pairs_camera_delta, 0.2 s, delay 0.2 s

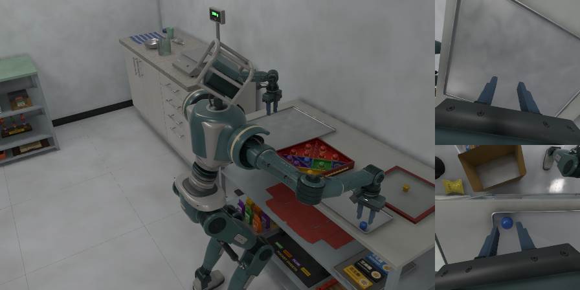R 580 288 1533, 5 86 50, -68 -34 65, 36. L 305 -186 2181, 5 85 52, 75 -38 54, 43. Base. Camera 1118, -5 -85 -52

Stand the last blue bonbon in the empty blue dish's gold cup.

R: position x=-1 y=+17 z=+8 rotation rx=+0.0 ry=+0.0 rz=+0.1 | L: position x=+0 y=+0 z=+0 | base forward=+0 left=+0 turn_left=+0.0
